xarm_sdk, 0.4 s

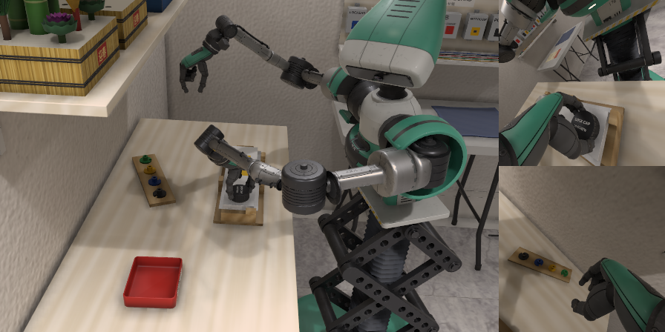R 542 -380 273, 1 1 -100, 100 1 1, 17, tips 15 24 124, 15 68 126, 6 43 74, -10 40 66, -21 39 60. L 427 -62 81, 1 0 -100, 82 57 1, 50, tips 15 -15 124, 24 -79 125, 6 -80 125, -9 -40 61, -21 -40 55. Base. Camera 613 1098 864, -15 -85 -51, -99 15 4
right.set_servo_cartesian([541.5, -380.2, 273.3, 179.4, -0.8, 90.6])
right.set_gripper_position(146)
right.move_thumb(14.8, 24.4, 124.4)
right.move_index(15.3, 68.4, 125.9)
right.move_middle(6.1, 43.4, 74.1)
right.move_ring(-10.0, 40.3, 65.9)
right.move_little(-21.4, 39.1, 59.8)
left.set_servo_cartesian([427.4, -62.4, 80.9, 179.3, 0.2, 124.5])
left.set_gripper_position(442)
left.move_thumb(15.2, -14.5, 124.3)
left.move_index(23.7, -79.1, 125.3)
left.move_middle(5.7, -79.8, 125.1)
left.move_ring(-9.5, -40.2, 60.8)
left.move_little(-21.0, -39.8, 54.9)
base.move(0.0, 0.0, 0.0)

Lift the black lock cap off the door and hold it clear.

right.set_servo_cartesian([541.5, -380.4, 273.3, 179.4, -0.7, 90.6])
right.move_thumb(14.8, 24.2, 124.4)
right.move_index(15.1, 68.8, 125.9)
right.move_middle(6.0, 43.3, 73.8)
right.move_ring(-10.1, 40.6, 65.8)
right.move_little(-21.1, 39.1, 59.8)
left.set_servo_cartesian([428.5, -62.3, 82.6, 180.1, 0.6, 174.0])
left.set_gripper_position(311)
left.move_thumb(17.5, -46.7, 116.2)
left.move_index(22.0, -63.1, 122.3)
left.move_middle(5.4, -61.8, 120.1)
left.move_ring(-10.4, -41.1, 57.5)
left.move_little(-21.0, -40.3, 52.6)
